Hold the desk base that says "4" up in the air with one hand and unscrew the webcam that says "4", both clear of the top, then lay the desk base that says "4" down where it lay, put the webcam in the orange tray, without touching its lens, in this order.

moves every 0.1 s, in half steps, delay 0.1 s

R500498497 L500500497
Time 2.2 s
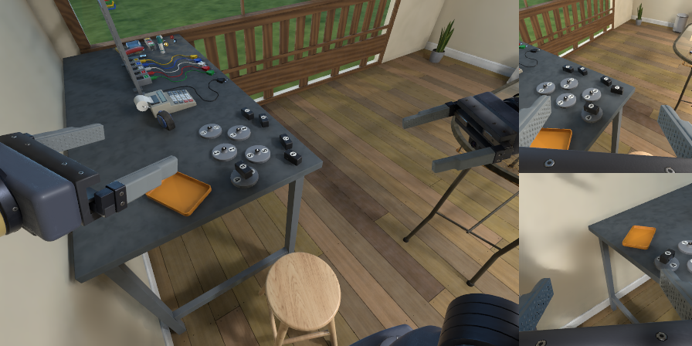C546 R561567336406534501502504600110e608521262 L457544312541535584588508454110e463515191

hold
L499498499
R500500500 L496500501503500500500
L496502504504502499500
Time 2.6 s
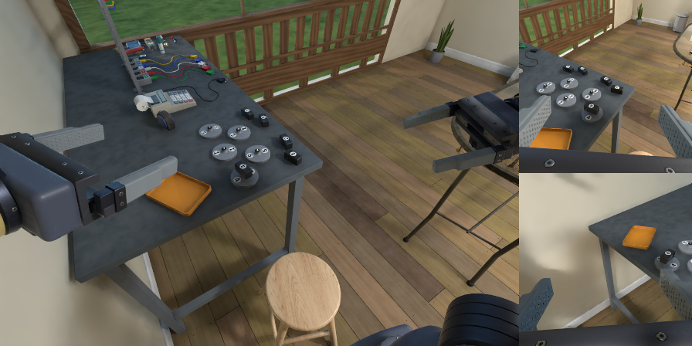C546 R561567336406534501502504600110e608521261 L457544312541535584588508454110e463515191

L494502505504502499500
L493504507506502500500
L491508508507502499500
L493512512507502499500
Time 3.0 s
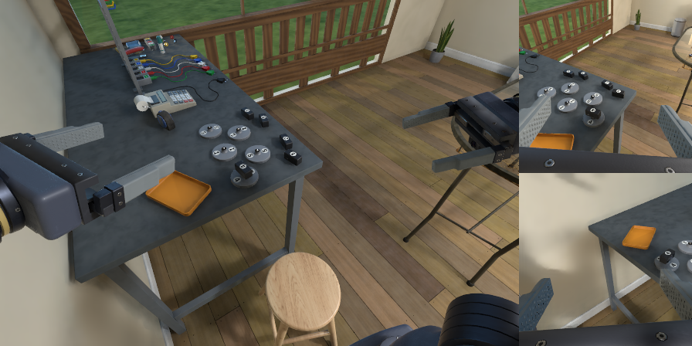C546 R562567336406534501502504600110e608521262 L455546314542531585588510453110e460516192

L494514514506502500500e485502517
L492522518504502499500e486500524
L491526522504502502500e489498529
L494532525503502503500e489500532
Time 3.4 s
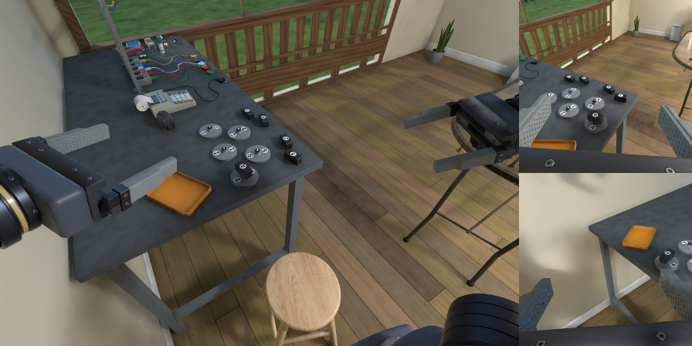C546 R562567336406534501502504600110e608521262 L454549317544528586587511452110e457516195

L496530523503500506500e495500530
L501528521501500507500e499498528
L505528520501500507500e500496530
L504528519501500510500e505496528
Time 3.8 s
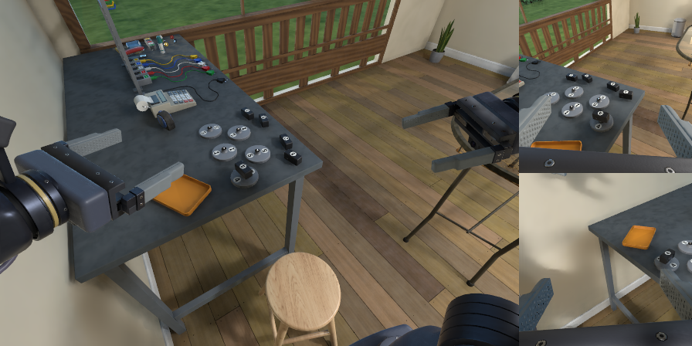C546 R561567336406535501503504600110e608521262 L454556323543529586586516451110e455516202

L504526516501500510500e509496527
L504520513500500508500e511496523
L502518511500500508500e511496520
L503514509500500508500e509498516
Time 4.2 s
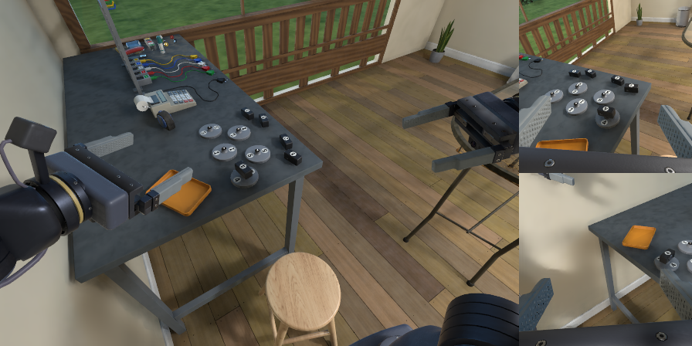C546 R561567336406535501502504600110e608521262 L455561327541531586585522451110e457515208

L503510506500500506500e507498510
L501504501501500504500e504498507
L500502500
hold
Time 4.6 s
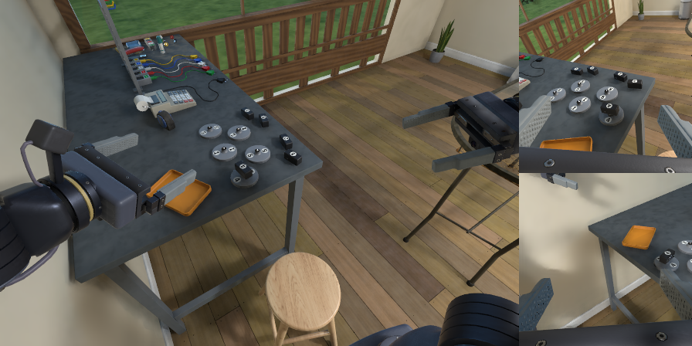C546 R562567336406535501502504600110e608521262 L455563328540533586584525451110e458515210

L500498497
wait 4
L500498497
L500498494
hold
L500498497
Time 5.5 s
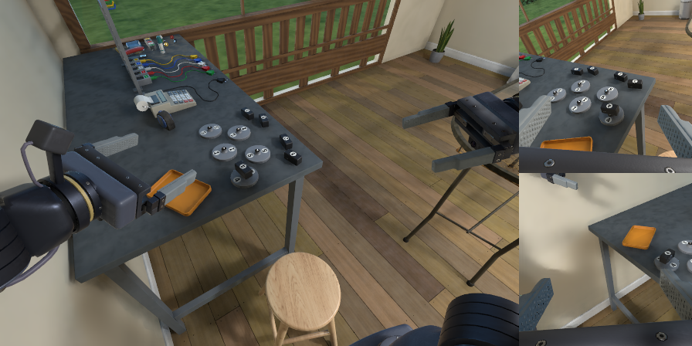C546 R561567336406535501502504600110e608521262 L455563328540533586584525451110e458515210

hold
R499500499501500499470 L500500500
R487506504503498494500 L498504504
R473516512505494490500 L498512510503500503500
R457526524505490485500 L498520516503502506500
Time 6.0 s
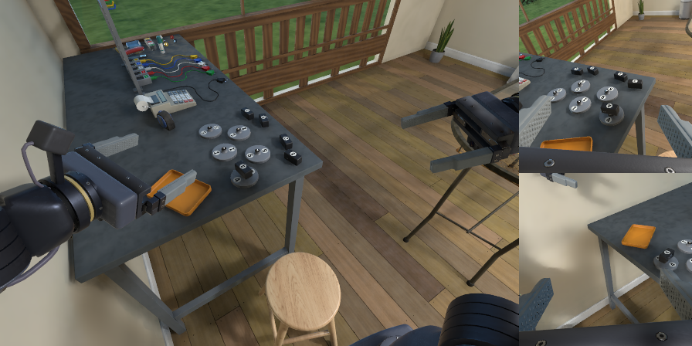C546 R560568336407536501502503600109e608521262 L455564328540533586584525451110e458515211

R444534534508488479500 L498526518503502506500
R431542540511486473500 L495530524504502507500
R424548541511486471500 L496534528505502509500
R419550545511484468500 L496538534507502507500
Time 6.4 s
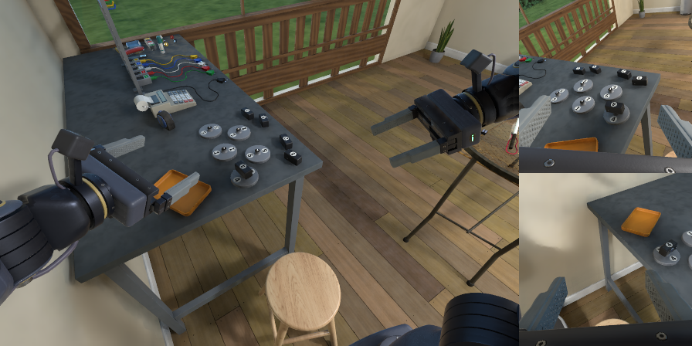C546 R548575344414550495493498600080e599517274 L454569333540532586582531451110e457516217

R419550548512484466500 L496544537508504509500
R418552550512484466500 L496548539508504512500
R419550548514484468500 L494548541508502512500
R422548548514484468500 L496548539508502512500
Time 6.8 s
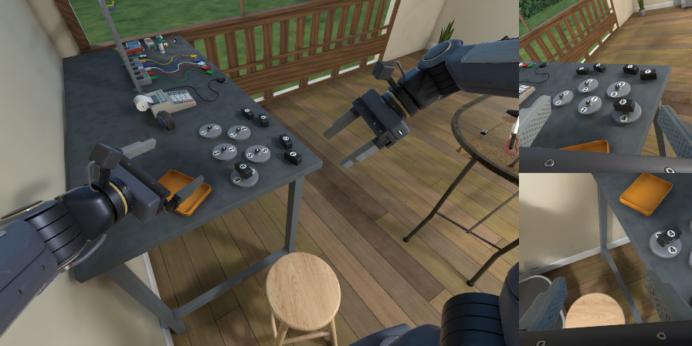C546 R530587355430571490479493597080e582515289 L453579342540531587578539451110e454519229

R419548551514482468500 L496550539508504512500
R419550551512482466500e385528553 L496548539507504510500
R419550551512484466500e382538547 L495548538507502510500
R421546550514484468500 L496542534507502510500
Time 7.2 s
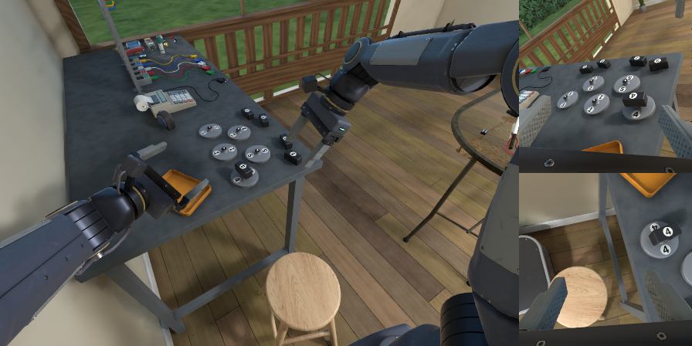C546 R513598366451587489463492593080e559519302 L453590351539529587573548451110e451525242

R423546550514484468500 L499536531507502510500e496530548
R423546550512484469500 L498534530505502509500
R426544550511484471500 L498532527504502507500
R435538545511486473500 L498526521504502507500
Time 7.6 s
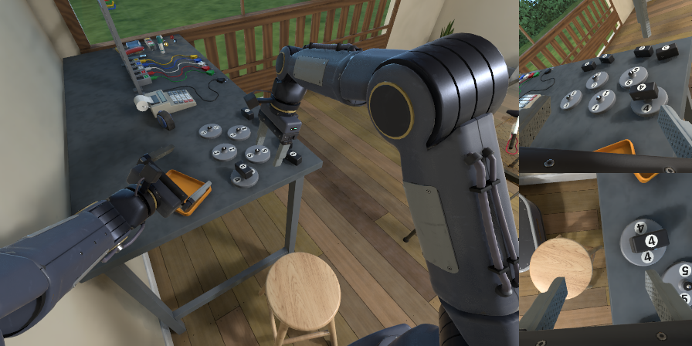C546 R495609378475597492450494587080e536531311 L452599359539528588568556452110e449531251

R442532538511488476500 L501522518505502506500
R455526531509490480500 L500518514504502504500
R464522526508492485500 L500516511
R475514518505494490500 L500512508503500503500
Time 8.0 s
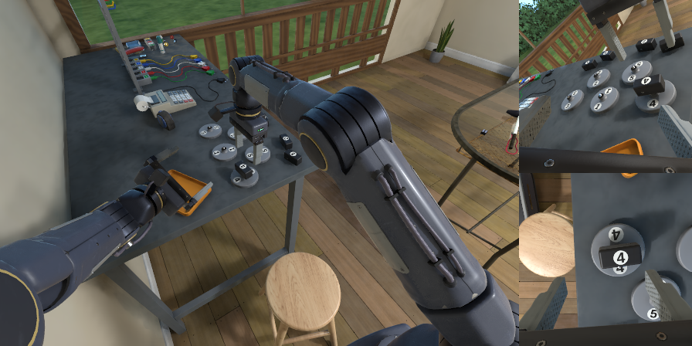C546 R482617387494600497441499581080e521549318 L451605364539527588565560453110e448536257

R483508511503496494500 L500508506503500503500
R493504504503498497500
hold
L501498499
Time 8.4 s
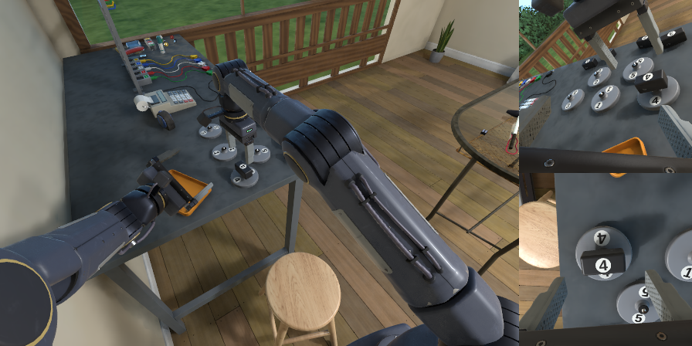C546 R478619390500600500439500579080e517557322 L451607365539526588564561453110e447538259

hold
hold
hold
R502498496
hold
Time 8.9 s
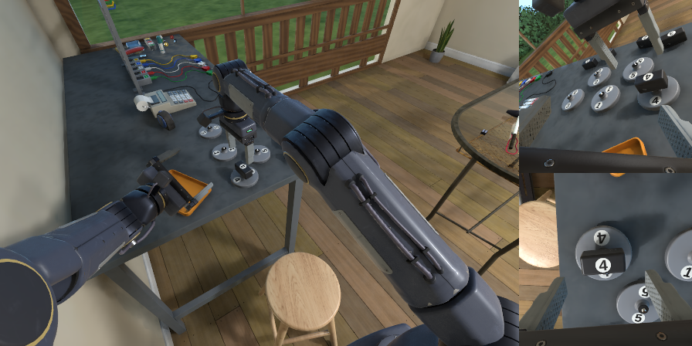C546 R478619390500600500439500579080e517557322 L451607365539526588564561453110e447538259

hold
R503498497
hold
hold
R503512497
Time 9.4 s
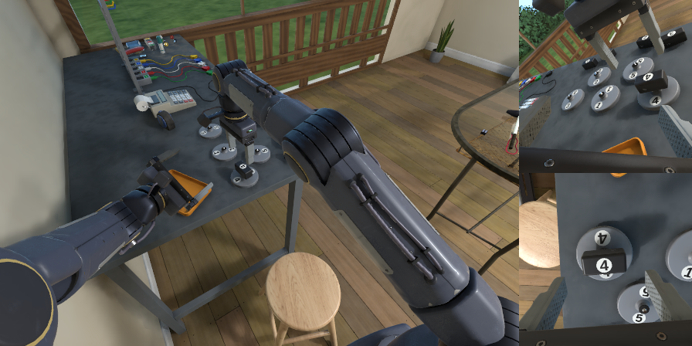C546 R478619390500600500439500579080e517556321 L451607365539526588564561453110e447538259

R504528496
R504544496
R504550496500498500500
R503550497
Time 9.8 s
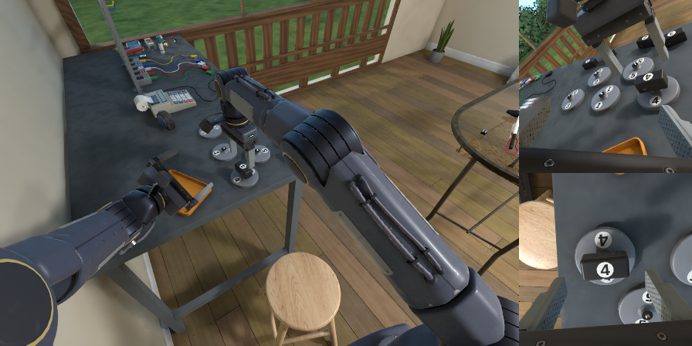C546 R479625390500600500439500579080e517557321 L451607365539526588564561453110e447538259

R503544497
R503532497
R501520499500500500470
R501510499
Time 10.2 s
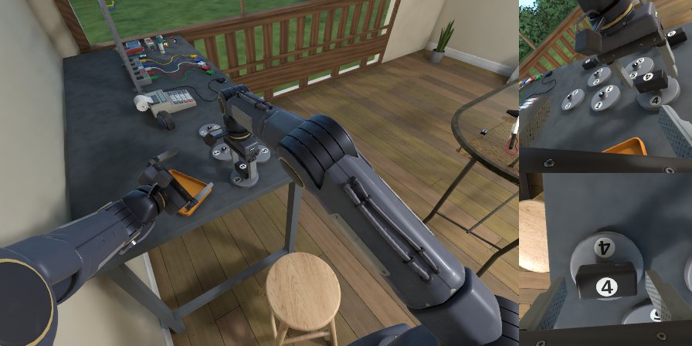C546 R479635389500600500438500578080e516559322 L451607365539526588564561453110e447538259

hold
hold
hold
hold
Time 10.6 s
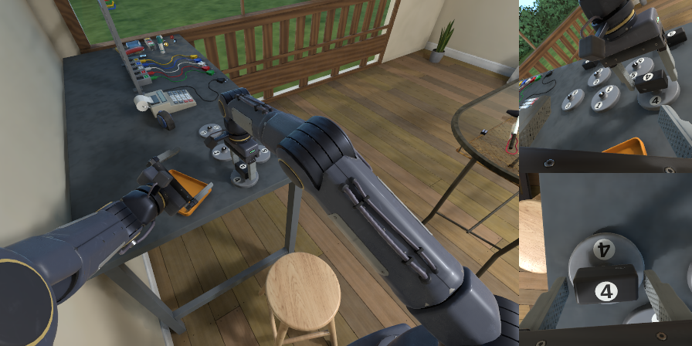C546 R479636390500600500438500578069e515560322 L451607365539526588564561453110e447538259

hold
hold
R500496497
R500480497
R501462499
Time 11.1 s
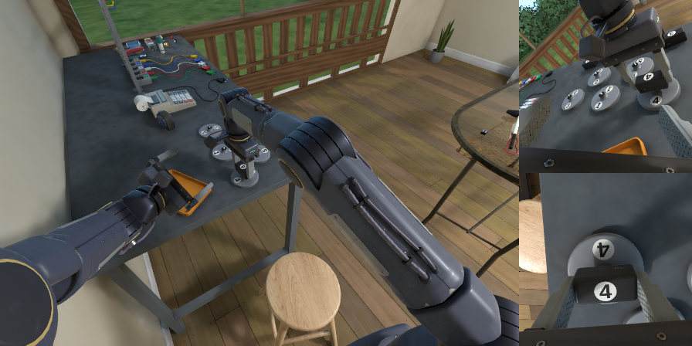C546 R479636389500600500438500578059e515560322 L451607365539526588564561453110e447538259

R501438499
R500424497501502504500
R494430497502506511500
R486442497502510523500
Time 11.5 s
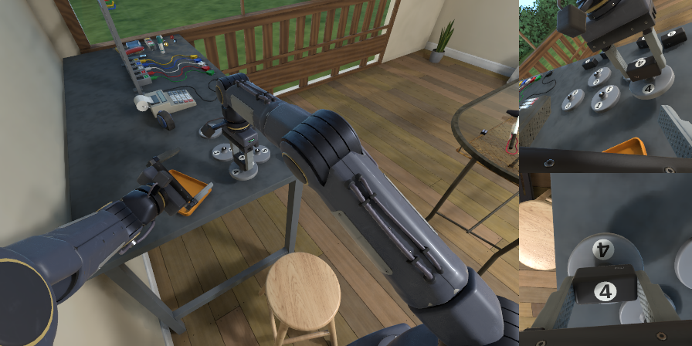C546 R479625390499600500438499579059e517556321 L451607365539526588564561453110e447538259

R477462496505512534500e523456484
R473472498507516543500
R473478498506516544500
R473476501504516543500 L503498500
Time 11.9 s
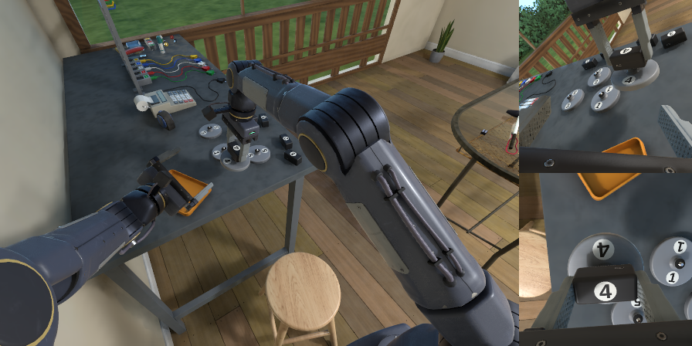C546 R474616389476597504448483584059e523546317 L451607365539526588564561453110e448538259

R476478501504516540500 L508502514
R479480498504514537500 L513508529
R484484498503510530500 L517510536
R489486500502508523500 L519510537
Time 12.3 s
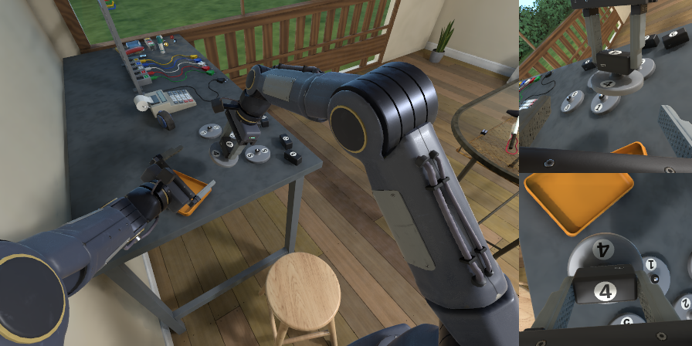C546 R469612390449585512466467588059e532537315 L452608369539527588564561453110e448540261

R490488498502508517500 L517508533
R494490497501506513500 L512506522
L507502507
R500494497
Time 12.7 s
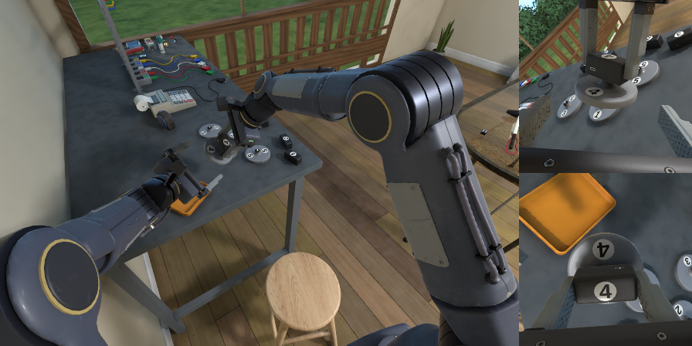C546 R466610390439577516476462589059e536535315 L456610376539527588564561453110e450544266

hold
R500496497501500501500
hold
hold
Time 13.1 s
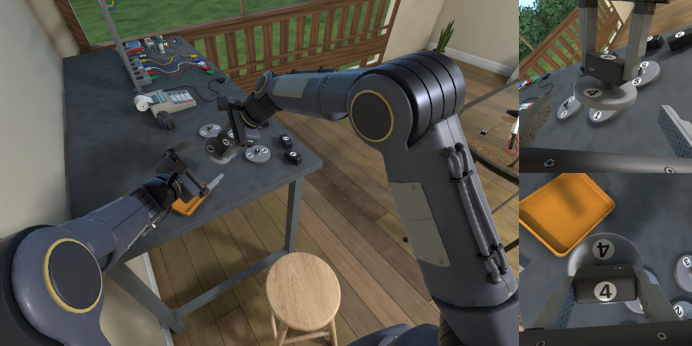C546 R466610390438577516476462589059e536535315 L456610377539526588564561453110e450544266

L507502513
L515508530
L521512543
L524514549e523536539
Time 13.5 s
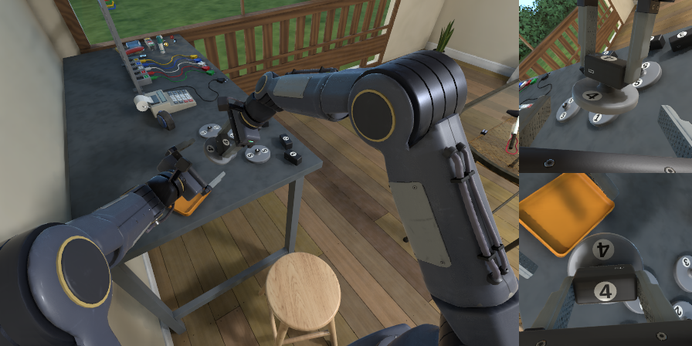C546 R466610390438577517476462589059e536535315 L457611380539527588564561453110e451547269

L523512547
L520510539
L513508526
L509504516500500500467
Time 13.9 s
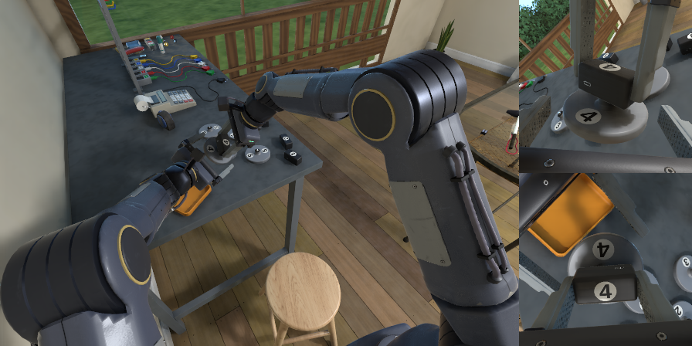C546 R466610390438577517476462589059e536535315 L462614390539527588564561453110e455554276

L504498507
hold
L500498497
hold
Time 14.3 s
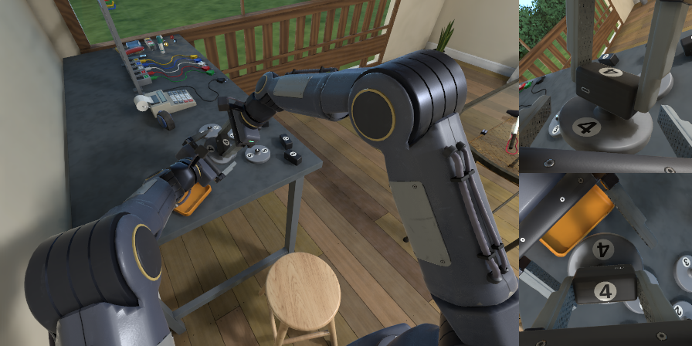C546 R466610390438577517476462589059e536535315 L463615393539527588564561453104e456556278

hold
R501498499504494499500
R500498497529464492500 L500498497499502501500
R502498496556432486500 L500498497497504503500
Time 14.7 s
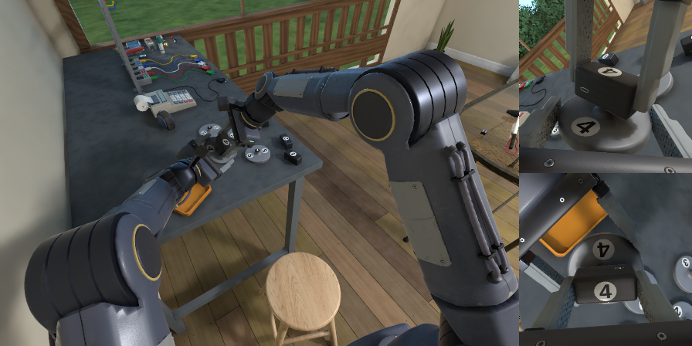C546 R466610390438577517475461588059e536535316 L463615393539527588564561453089e456556278

R503496497567416484500 L502498496496506501500
R503496497568416482500 L502498496496504501500
R501496499568416482500 L500498497497504500500
R500496497570416481500 L500498497497504500500
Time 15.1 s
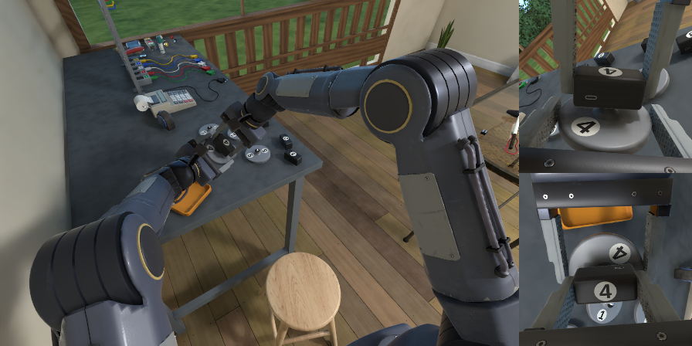C546 R466610390438576516432437536059e541535318 L463615393541530586562561450089e456556278

R500496497568416482500 L500498497496506501500
R500496497567416484500
R500496497568414482500e514508515 L500498497497504500500
R502496496570414481500 L502498496497506500500
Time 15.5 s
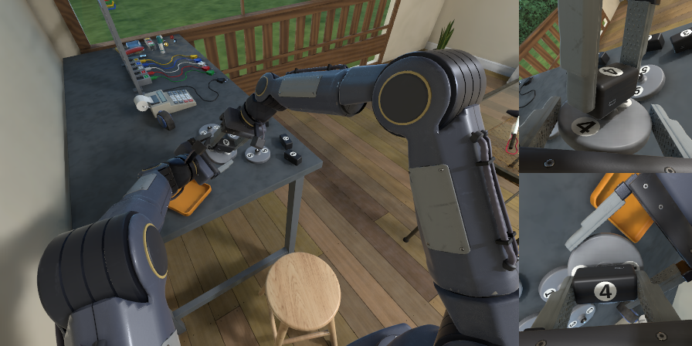C546 R466610390438576517426449457059e546536321 L463615393544532584559559446089e457557279

R500496497568414482500 L500498497496506501500
R500496497567416484500 L500498497497504503500
R500496497568416482500 L501498499499504501500
R502496496568414482500 L502498496497506500500
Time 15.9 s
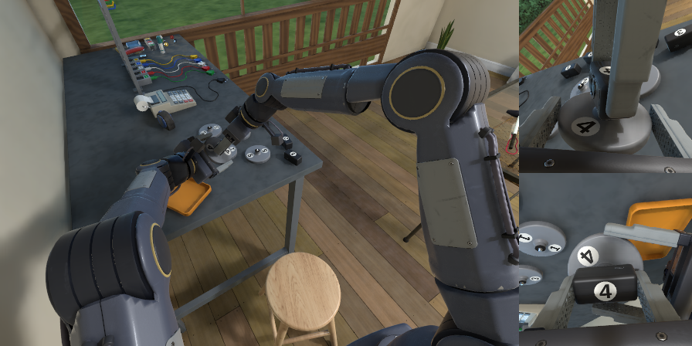C546 R466610390438576516469495405059e550537324 L463615393547535581557558442089e458558279

R502496496568414482500 L502498496496506501500
R502494496567416484500 L500498497497504503500
R502494496568414482500 L500498497499504501500
R502494496568416482500 L500498497499504501500
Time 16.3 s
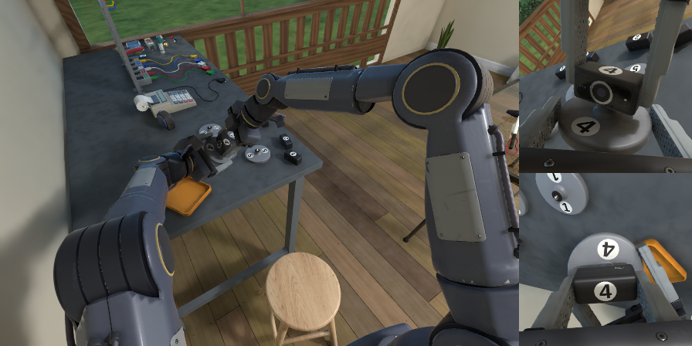C546 R466610390438576516533544416059e555539327 L463615393550538578555556438089e458559280

R502494496568416482500 L500500497497504503500
R504494496564422484500 L500500497497504503500
R503494497540450490500
R502494496513482496500
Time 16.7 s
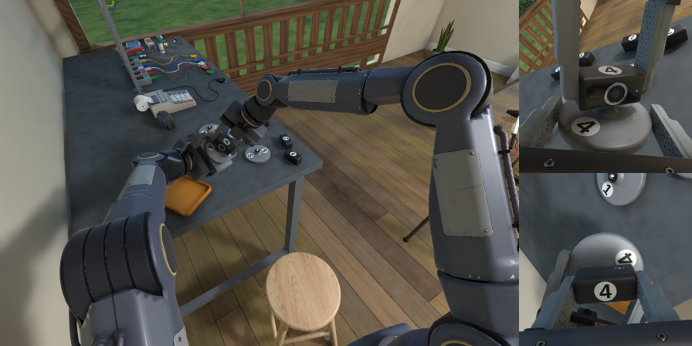C546 R467610390438576517574564480059e560542330 L464615393552539576552556435089e458560281

hold
hold
R499498496500500500511
R497502497500500500521
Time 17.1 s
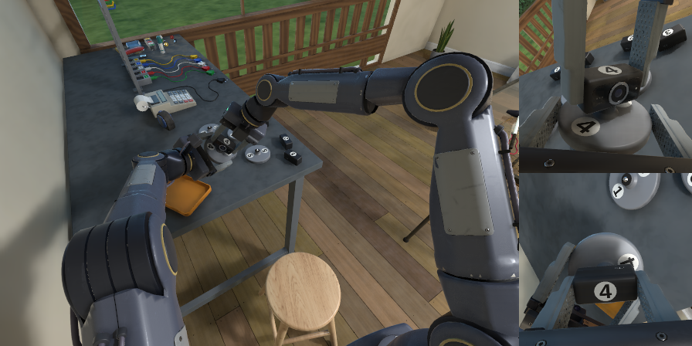C546 R466610390438577516576564490059e560542331 L464615393552540576552555435089e458560281

hold
hold
L500492497500502500500
R500500497496506501500 L500494497501500499500
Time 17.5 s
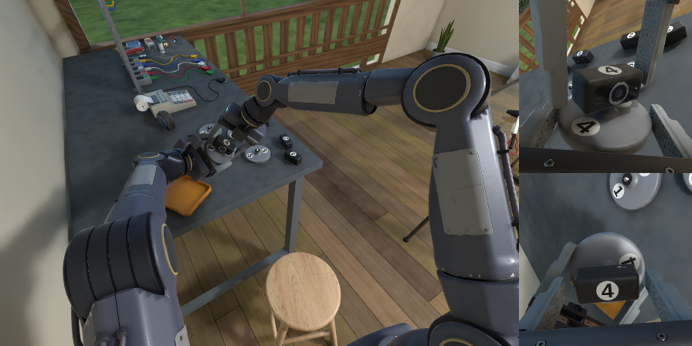C546 R466610390438576516576564490080e560543331 L463616393552540575552556435089e459560281

R500500497469538507500 L500496497504496499500
R500498497440572515500e475488488 L500494497506494497500
R500496497430586519500 L500494497506494497500
R500498497427590519500 L500496497507492499500
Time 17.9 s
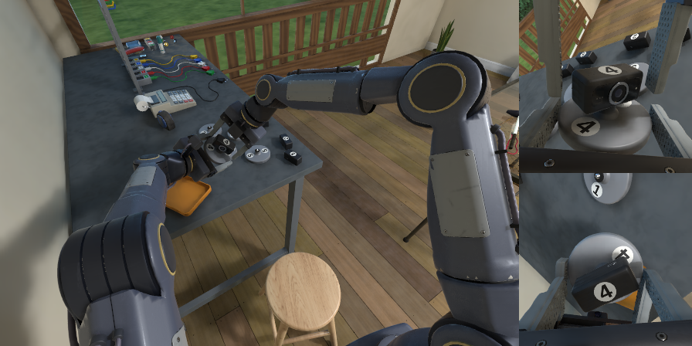C546 R466610390438576516559560446080e558541329 L463615393550538578554557438089e458559280

R500500497429590517500 L500498497507492499500
R500498497427590519500 L500496497506492497500
R500498497427590519500 L499494496506492497500
R500498497424592519500 L499494496507492499500
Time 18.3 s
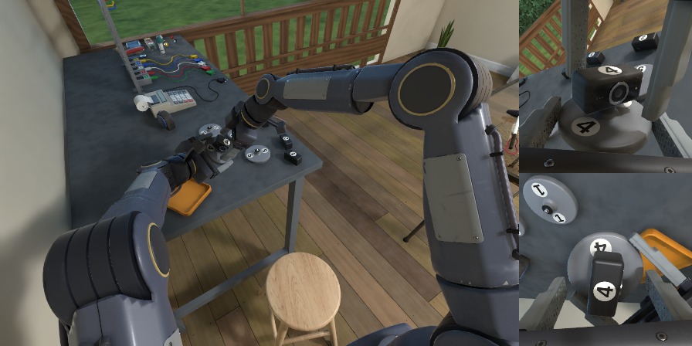C546 R466610390438576516498520402080e553538326 L463615393546534582558558444089e457557279

R499496496424592519500 L500496497507492499500
R500498497427590519500 L500496497507494499500
R501498499427592519500 L500496497507494499500
R500498497427592519500 L500496497507492496500
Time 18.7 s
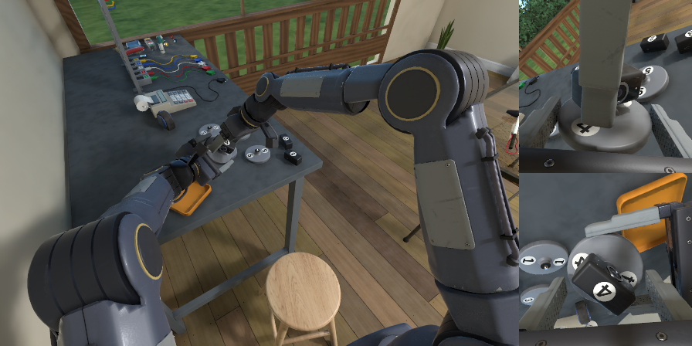C546 R466610390438577516437463432080e548536323 L463615393541529586562561450089e456556278

R499498496427588519500 L500496497506492497500
R500500497427588519500 L500496497507492499500
R501498499427592519500e469500485 L500496497507492499500
R500496497427592519500 L500498497507492499500
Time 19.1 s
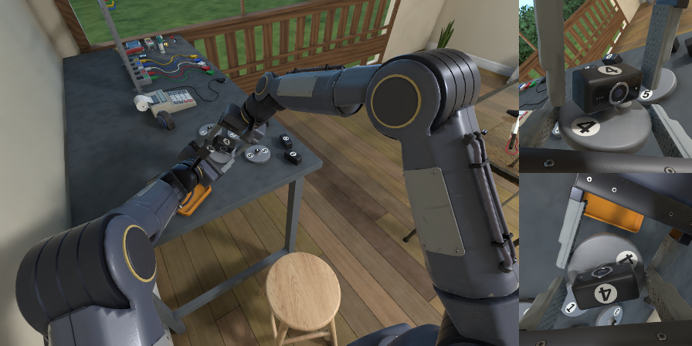C546 R466610390438577516424436511080e543535320 L463615393536524590565562457089e454556277

R499498496426592520500 L500494497507494499500
R501500499429590520500 L500496497506494497500
R502498496427590519500 L500496497507492499500
R502498496427590519500 L500496497507492499500
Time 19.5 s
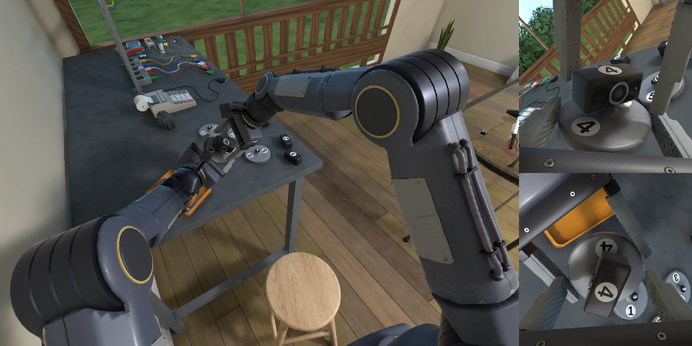C546 R466610390438577517469456584080e538535316 L463615393531520593568563463089e454556277

R500498497427590519500 L501496499507494499500
R500498497427590519500 L501496499506494497500
R500498500427590519500 L502496496506492497500
R500498497427592519500e471510489 L502496496507492499500
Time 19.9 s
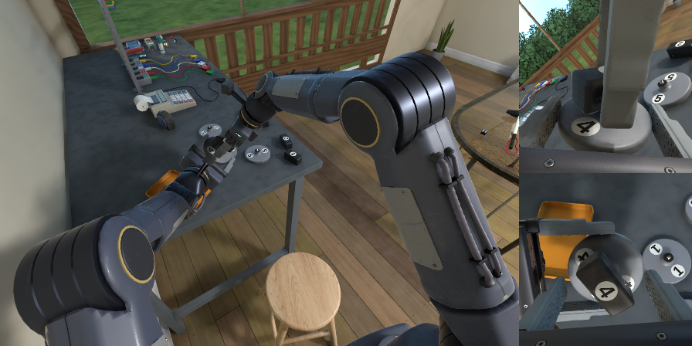C546 R466610390438577516536509593080e533535314 L463615393527515595571564470089e454556277

R500498497427592519500
R499498496433584519500
R501498499457554513500 L499498499501500499500
R501498499484518504500
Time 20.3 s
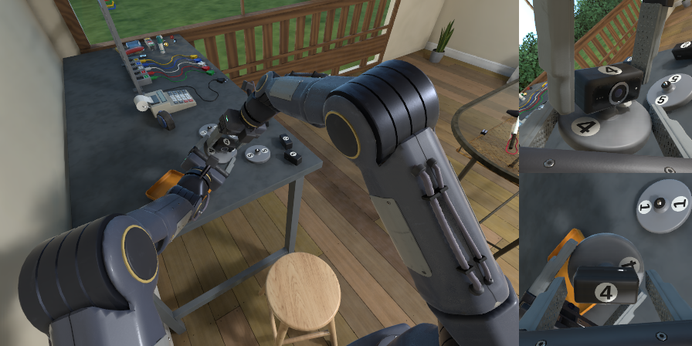C546 R466610390438576517575553539080e528536311 L463615393524513596572564473089e455556277

L500496497
hold
hold
hold
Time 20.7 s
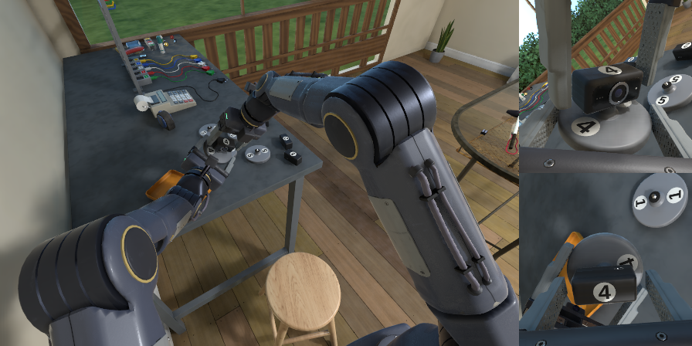C546 R466610390438577516576555534080e528537311 L463615393524513596572564474089e454556277

R500498497500500500467
hold
hold
hold
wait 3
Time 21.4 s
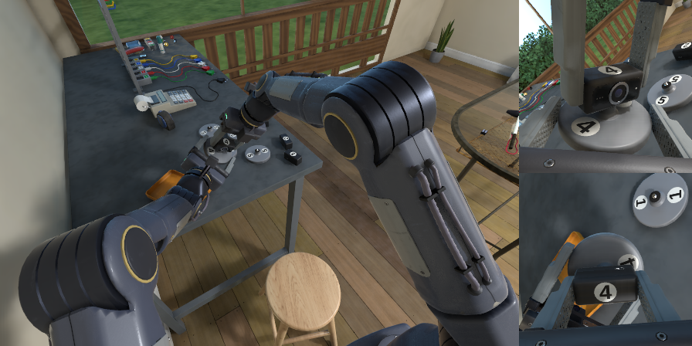C546 R466610390438577516576555534059e528537311 L463615393524513596572564474089e455556277

hold
R500498497519480496500 L500498497500502500500
R500498497549444487500 L500498497499504501500
R500498497566418482500 L502496496496506501500
R503496497573408481500 L503496497493506501500
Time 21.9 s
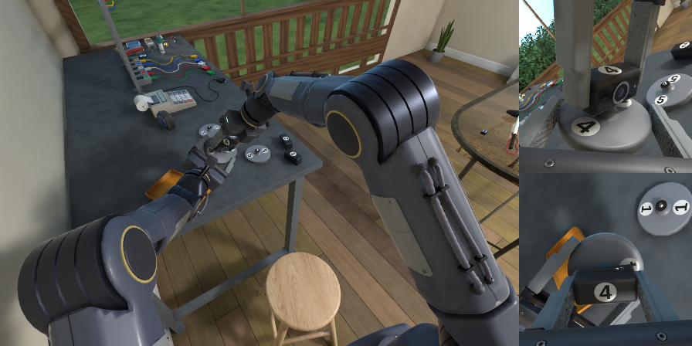C546 R466610390438577517570544557059e529536312 L463615393525513596572564472089e454556277

R503496497573410481500e515500510 L503496497494506503500
R500498497574410483500 L500496497496508501500
R500498497576408481500 L500496497496508501500
R500498497574410480500 L501496499494506500500
